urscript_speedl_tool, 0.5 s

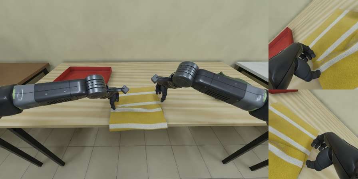R 142 380 416, -5 100 -1, -14 0 99, 47, tips 15 16 125, 21 78 126, 4 79 126, -13 79 122, -27 81 109. L -105 416 394, 5 100 0, -8 0 -100, 44, tips 15 -17 124, 21 -76 125, 4 -76 125, -13 -76 122, -28 -78 110. Base. Head 0 29. Camera 468, 0 63 78, 100 0 0

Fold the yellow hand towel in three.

speedl(in_tool([0.000, 0.000, 0.000, 0.00, 0.00, 0.00]), a=5) # right
rq_move(129) # right
set_thumb([0.000, 0.000, 0.000]) # right
set_index([0.000, 0.000, 0.000]) # right
set_middle([0.000, 0.000, 0.000]) # right
set_ring([0.000, 0.000, 0.000]) # right
set_little([0.000, 0.000, 0.000]) # right
speedl(in_tool([0.000, -0.008, 0.003, 0.00, 0.00, -0.04]), a=5) # left
rq_move(131) # left
set_thumb([0.000, 0.004, 0.000]) # left
set_index([0.000, -0.003, 0.000]) # left
set_middle([0.000, -0.005, 0.000]) # left
set_ring([0.000, -0.003, 0.000]) # left
set_little([0.000, -0.004, 0.000]) # left
set_base([0.000, 0.000, 0.000])
set_head([0.00, 0.00])
